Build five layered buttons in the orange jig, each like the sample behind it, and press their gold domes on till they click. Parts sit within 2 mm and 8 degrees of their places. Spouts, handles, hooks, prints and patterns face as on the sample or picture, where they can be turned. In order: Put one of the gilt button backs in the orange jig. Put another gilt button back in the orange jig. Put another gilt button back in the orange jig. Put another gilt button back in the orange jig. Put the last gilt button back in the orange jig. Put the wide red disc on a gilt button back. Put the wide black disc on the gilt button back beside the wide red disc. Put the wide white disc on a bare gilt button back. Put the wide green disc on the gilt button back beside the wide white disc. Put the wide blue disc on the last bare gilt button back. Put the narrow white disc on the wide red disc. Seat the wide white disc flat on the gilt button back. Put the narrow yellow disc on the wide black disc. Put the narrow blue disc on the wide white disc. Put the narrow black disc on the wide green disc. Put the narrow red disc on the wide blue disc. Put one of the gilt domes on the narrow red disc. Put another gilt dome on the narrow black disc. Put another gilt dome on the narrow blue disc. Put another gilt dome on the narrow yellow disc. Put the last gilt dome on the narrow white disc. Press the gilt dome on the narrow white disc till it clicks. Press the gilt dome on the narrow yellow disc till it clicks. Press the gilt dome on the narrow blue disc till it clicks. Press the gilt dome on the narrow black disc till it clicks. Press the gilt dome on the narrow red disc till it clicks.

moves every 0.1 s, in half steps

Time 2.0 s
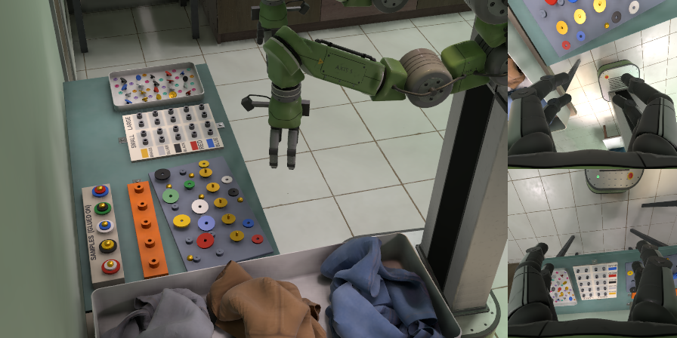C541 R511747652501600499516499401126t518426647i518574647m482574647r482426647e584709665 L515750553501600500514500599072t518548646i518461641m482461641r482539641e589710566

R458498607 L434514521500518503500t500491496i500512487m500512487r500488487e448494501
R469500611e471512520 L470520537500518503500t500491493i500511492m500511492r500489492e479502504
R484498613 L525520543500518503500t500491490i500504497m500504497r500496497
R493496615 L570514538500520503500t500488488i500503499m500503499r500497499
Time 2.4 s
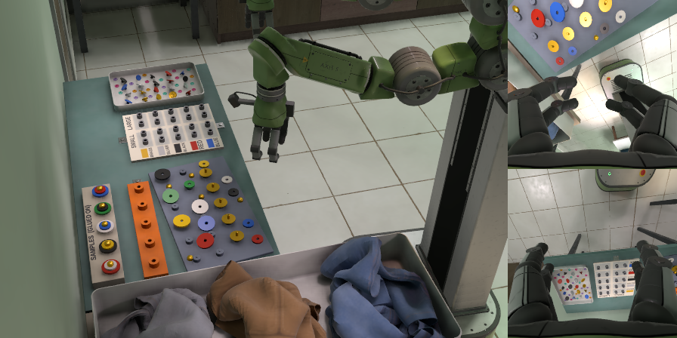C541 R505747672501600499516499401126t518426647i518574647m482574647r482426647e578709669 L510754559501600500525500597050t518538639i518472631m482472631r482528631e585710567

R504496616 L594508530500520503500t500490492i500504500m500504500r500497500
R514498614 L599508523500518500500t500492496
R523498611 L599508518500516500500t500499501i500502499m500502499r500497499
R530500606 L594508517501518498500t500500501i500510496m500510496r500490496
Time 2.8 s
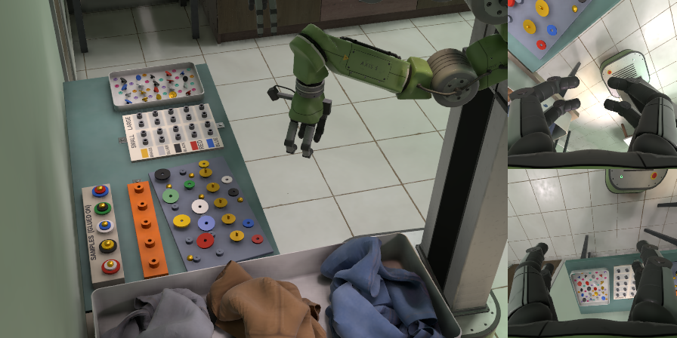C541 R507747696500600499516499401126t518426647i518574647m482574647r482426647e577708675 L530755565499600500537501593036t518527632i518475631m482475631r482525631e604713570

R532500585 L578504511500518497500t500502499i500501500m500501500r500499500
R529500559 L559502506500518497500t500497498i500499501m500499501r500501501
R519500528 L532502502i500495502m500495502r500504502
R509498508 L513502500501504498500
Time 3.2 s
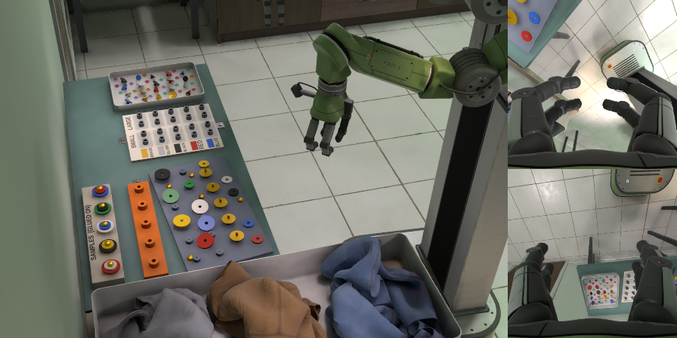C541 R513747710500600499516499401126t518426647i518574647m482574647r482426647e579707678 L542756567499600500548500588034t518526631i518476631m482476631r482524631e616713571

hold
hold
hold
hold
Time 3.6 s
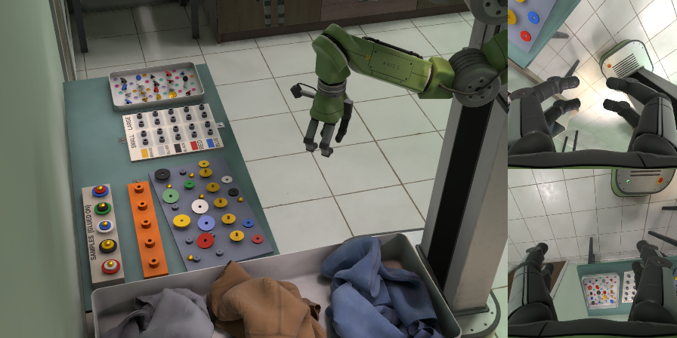C541 R513747710500600500516500401126t518426647i518574647m482574647r482426647e579707678 L542756566500600500548500588034t518525631i518475631m482475631r482524631e616713571

L506498499
hold
R503498500 L504500498
hold
hold
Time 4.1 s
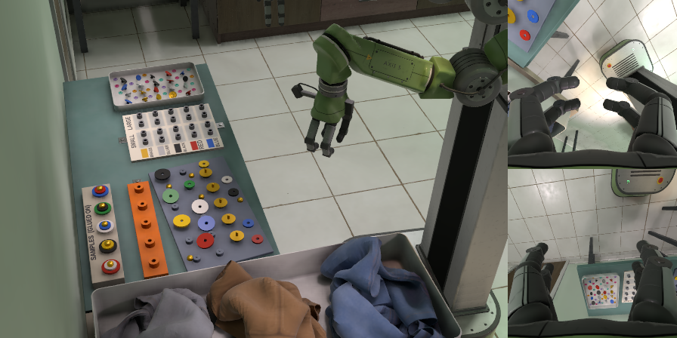C541 R513747710500600500516500401126t518426647i518574647m482574647r482426647e579707678 L542756566500600500548500588034t518525631i518475631m482475631r482524631e616713571

hold
B502500501
B510500505
R501498498 B520500511
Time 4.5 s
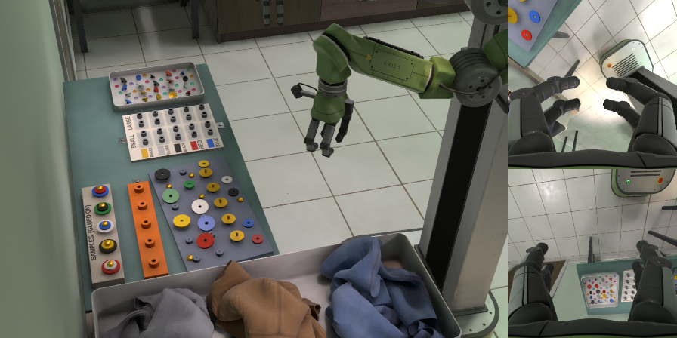C541 R511746709500600500517500401126t518426647i518574647m482574647r482426647e577707677 L541755565499600500547500588034t518525631i518475631m482475631r482524631e615713570

B531500517
B541500522
B549500526
L494502498 B554501530
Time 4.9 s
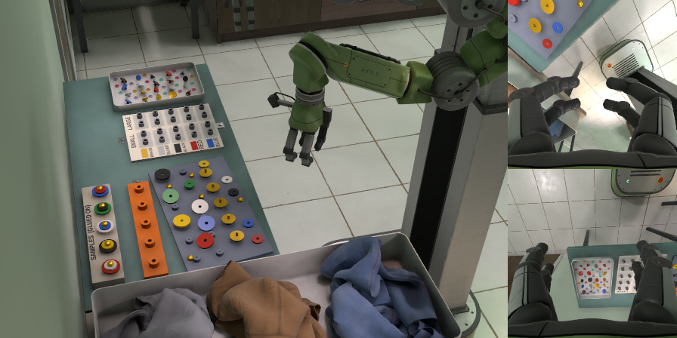C541 R487747697500600500524500403126t518426647i518574647m482574647r482426647e558707672 L527756557500600500541500591034t518525631i518475631m482475631r482524631e603713567

B556501531
B557501531
B556501531
B553501529
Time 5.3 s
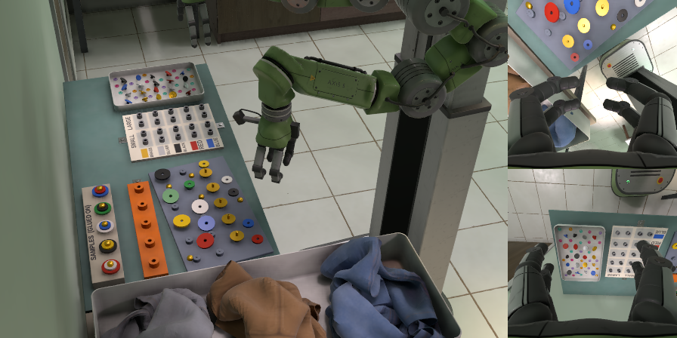C541 R461747682500600500531500405126t518426647i518574647m482574647r482426647e531707661 L512756545500600500534500594034t518525631i518475631m482475631r482524631e585713561

B547501526
B539500521
B530500517
B520500511
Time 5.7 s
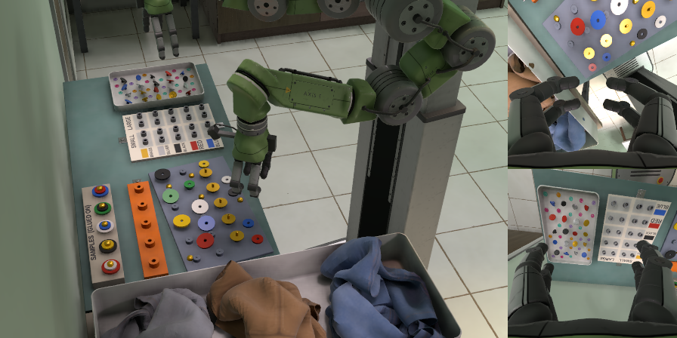C541 R440747668501600500537500407126t518426647i518574647m482574647r482426647e513707651 L500756534500600500528500596034t518525631i518475631m482475631r482524631e573713555

hold
hold
hold
hold
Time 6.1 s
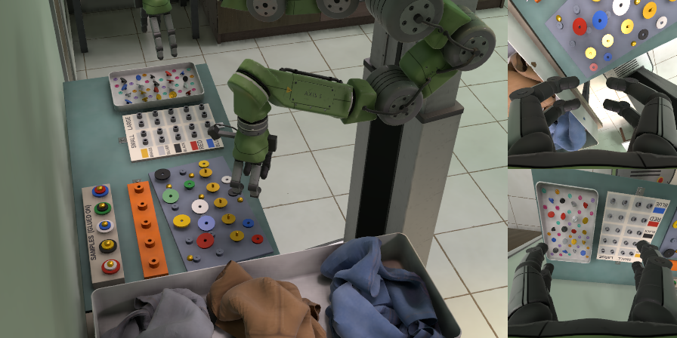C541 R439747666500600500538500407126t518426647i518574647m482574647r482426647e511707650 L500756533500600500527500596034t518525631i518475631m482475631r482524631e572713554

hold
hold
hold
hold
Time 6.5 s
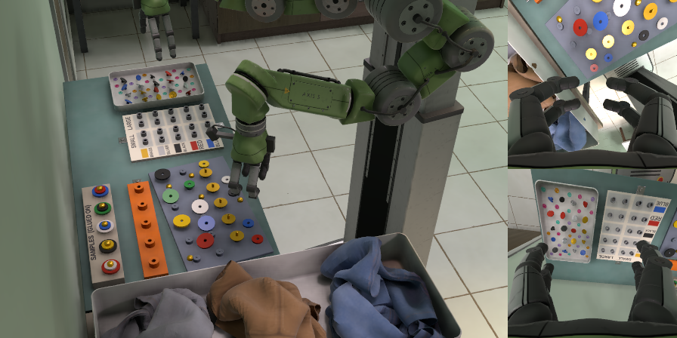C541 R438747666500600500538500408126t518426647i518574647m482574647r482426647e510707650 L499756533500600500527500596034t518525631i518475631m482475631r482524631e571713554

hold
hold
R503502500 L503502500
R501516498e497516500 L501516498e498516499
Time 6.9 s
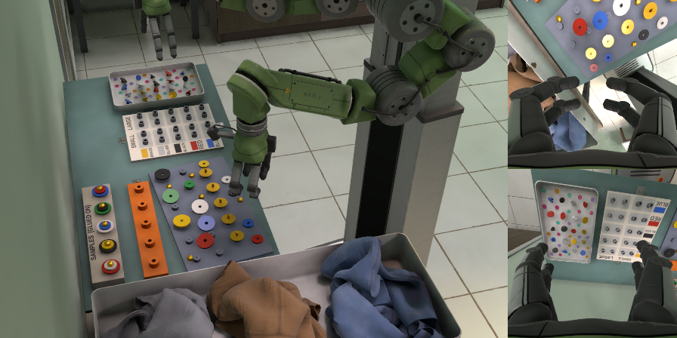C541 R439747666500600500538500407126t518426647i518574647m482574647r482426647e510707650 L500756533500600500527500596034t518525631i518475631m482475631r482524631e571713554

R500532500e500532500 L500534500e500532500
R500546500e500544500 L500546500e500544500
R503544500e500546500 L503544500e500546500
R503536500e500540500 L503534500e500540500
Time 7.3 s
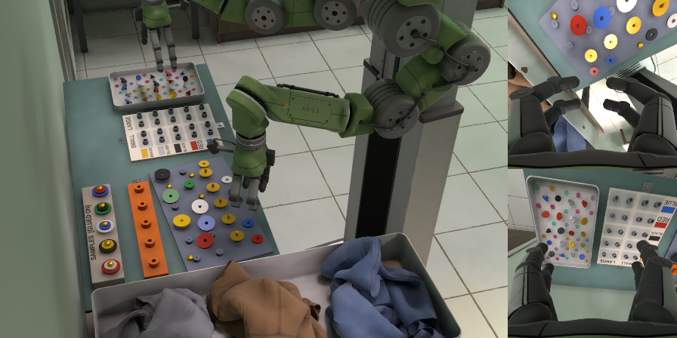C541 R438757666500600500538500408126t518426647i518574647m482574647r482426647e510715650 L499766533500600500527500596034t518525631i518475631m482475631r482524631e571721554

R503518500e500522500 L503518500e500524500
hold
R503498500
hold
hold
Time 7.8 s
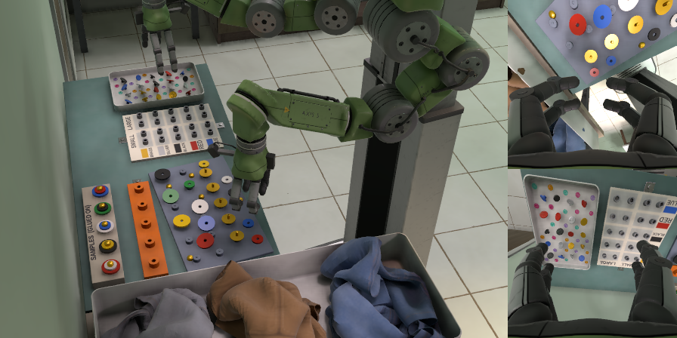C541 R439758666500600500538500408126t518426647i518574647m482574647r482426647e510718650 L499767533500600500527500596034t518525631i518475631m482475631r482524631e571724554

L498524499498510496500
Re500498500 L494550498495520491500e481532495
Re500496500 L490576497494526488500e475546493
L485586496494526488500
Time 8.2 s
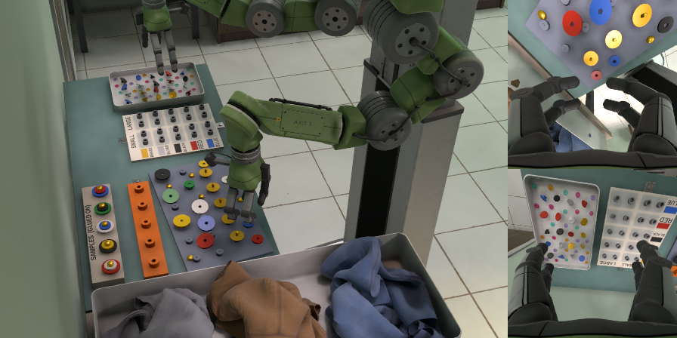C541 R439758666500600500538500408126t518426647i518574647m482574647r482426647e510718650 L498774533504600498536501593034t518525631i518475631m482475631r482524631e567730553

L487572494496522492500
L491550498497518495500
L497524500
L503508500498504499500
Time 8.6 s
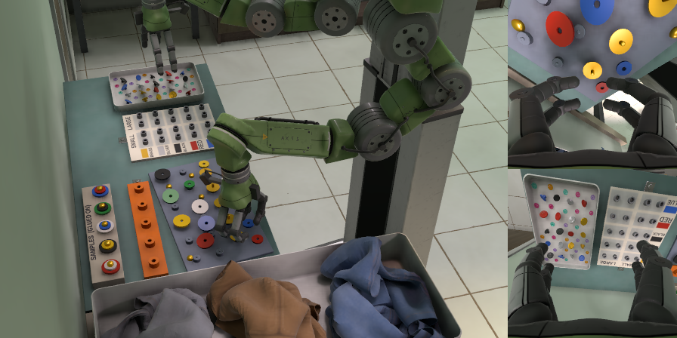C541 R438758666500600500538500408126t518426647i518574647m482574647r482426647e510718650 L496788532511599494549500587034t518525631i518475631m482475631r482524631e564735552

L503500500500500500500
hold
L500502500
L501516498500504500500
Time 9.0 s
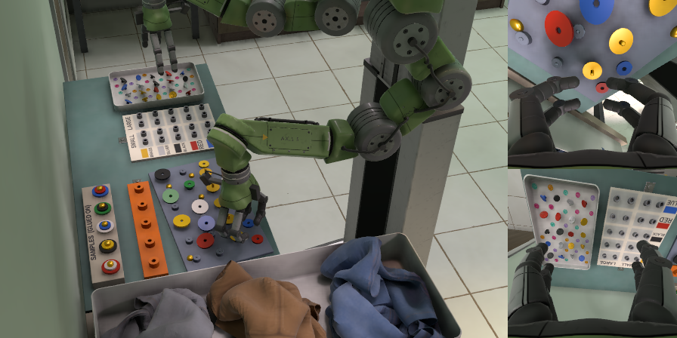C541 R439758666500600500538500408126t518426647i518574647m482574647r482426647e510718650 L496788532511599494549500587034t518525631i518475631m482475631r482524631e564735552

L501530498500508500500
L501534498
L501526498
L503518500
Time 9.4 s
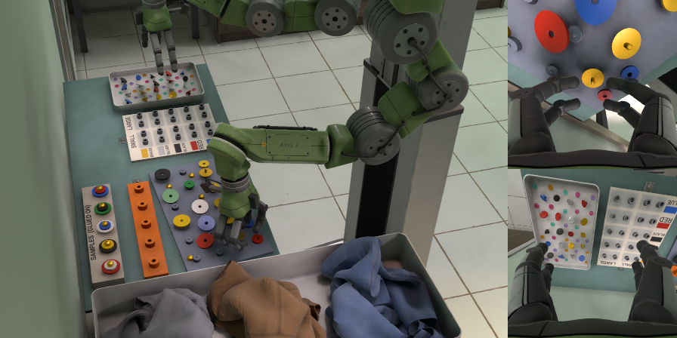C541 R439758666500600500538500408126t518426647i518574647m482574647r482426647e510718650 L496794532511599494552500585034t518525631i518475631m482475631r482524631e564738552

L503512500
L502506501
hold
hold
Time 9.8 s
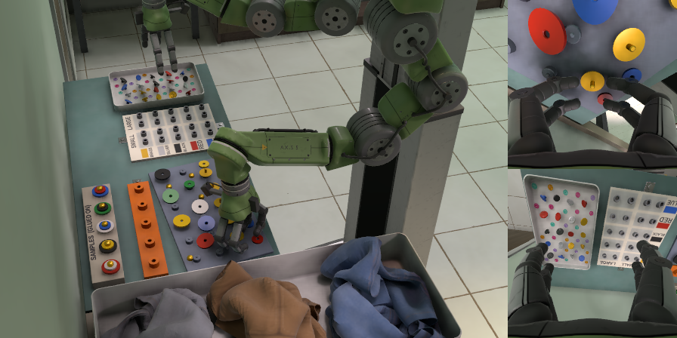C541 R439758666500600500538500408126t518426647i518574647m482574647r482426647e510718650 L496796532511599494552500585034t518525631i518475631m482475631r482524631e564739552

Lt500495500i500503500m500503500r500497500
Lt500493500i500505500m500505500r500495500
Li500505500m500505500r500495500
Lt500502500i500500499m500505500r500495500
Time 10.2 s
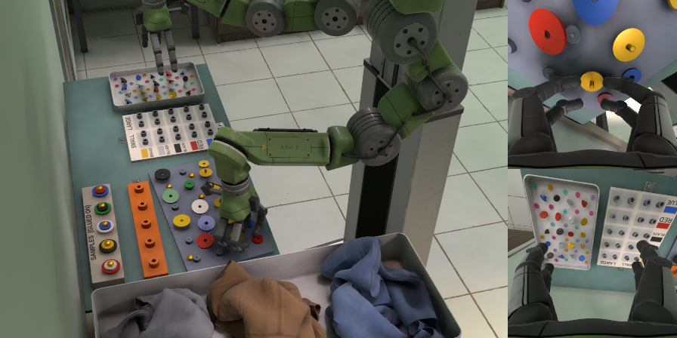C541 R439758666500600500538500408126t518426647i518574647m482574647r482426647e510718650 L496796532511599494552500585028t518521631i518477631m482480631r482520631e564738552

Li500501500m500502500r500498500
Lt500499498i500505498m500503498r500497498
Lt500496498i500508497m500505497r500495497
Lt500494498i500509496m500507497r500493497
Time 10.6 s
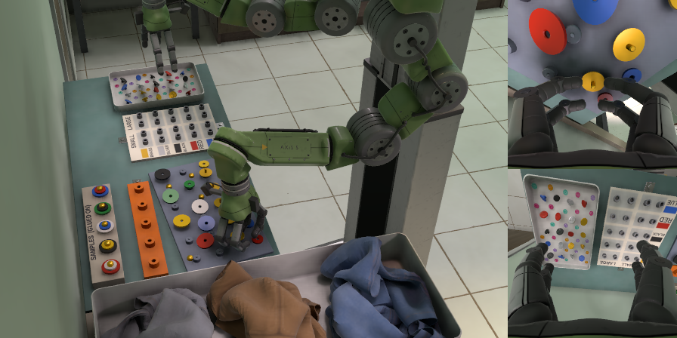C541 R439758666500600500538500408126t518426647i518574647m482574647r482426647e510718650 L496796532511599494552500585026t518522630i518479630m482484629r482515629e564738552

Lt500495498m500504498r500496498
L503494500t500496499i500506499m500501500r500499500
L501488498
L501480498t500496499
